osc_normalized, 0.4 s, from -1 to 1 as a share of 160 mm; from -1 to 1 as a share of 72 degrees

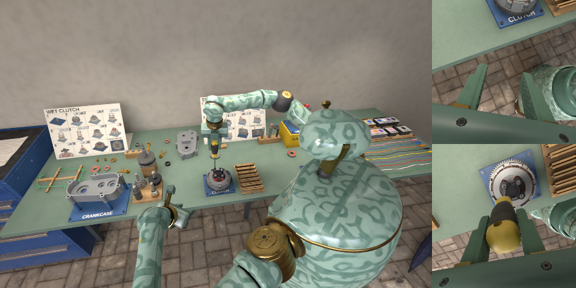R 513 12 261, 1 0 -100, -68 -74 -1, 32. L 404 274 174, 22 -63 -74, -94 -34 1, 42. Base. Camera 34 467 865, 54 -52 -67, -70 -71 -1

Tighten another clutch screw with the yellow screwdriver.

[0.007, 0.000, -0.007, 0.010, 0.000, -0.619, 0.59, 0.000, 0.000, 0.000, 0.000, 0.000, 0.000, 0.23, 0.000, 0.000, 0.000]
